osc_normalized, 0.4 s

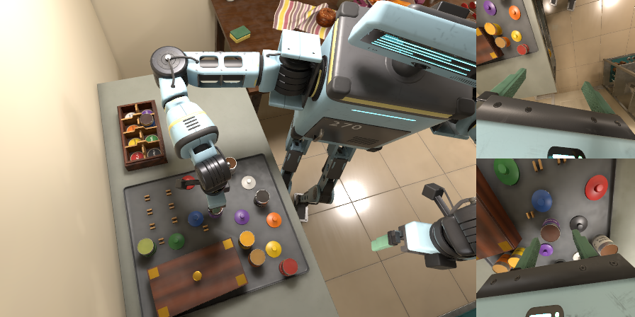R 359 -414 109, -1 0 -100, -91 -43 1, 64. L 480 20 357, 0 0 -100, 0 100 0, 110. Base. Camera 633 -360 946, -45 0 -89, -15 99 8

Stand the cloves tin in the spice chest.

[0.059, 0.060, -0.049, 0.000, 0.000, 0.000, -0.16, 0.000, 0.000, 0.000, 0.000, 0.000, 0.000, -1.00, 0.000, 0.000, 0.000]
